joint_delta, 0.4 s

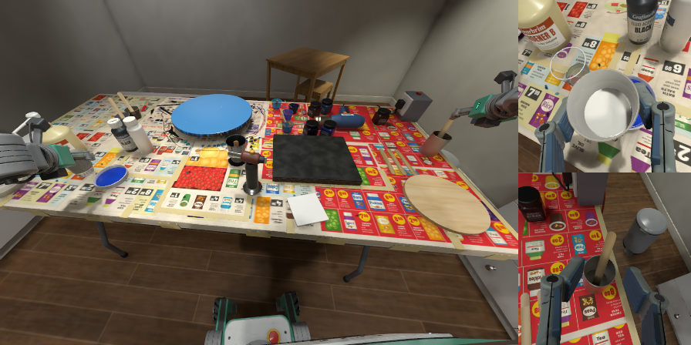R joints 144 69 17 88 60 37 67, 591 -722 177, 65 -40 -64, -53 -85 0, 45. L joints 130 74 34 123 36 60 89, 532 503 127, 70 30 -65, 37 -93 -3, 58. Torso joints 227. Base. Head -4 47. Camera 122 -6 479, 67 -5 -74, -7 -100 0

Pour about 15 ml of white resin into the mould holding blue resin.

R691663526667438731416500 L518452468431676470316497 B500500500
